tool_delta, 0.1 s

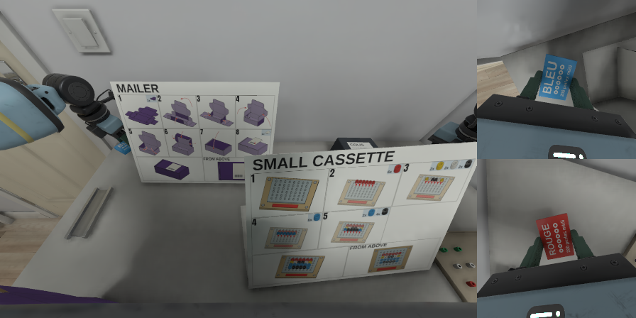R 621 384 328, 16 98 7, 47 -1 -88, 54. L -393 384 421, 10 98 16, 87 -1 -49, 54. Base. Camera 450, 0 75 67, 100 0 0

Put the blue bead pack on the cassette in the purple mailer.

R495503491501500494497 L492497494501500498497 B500500500
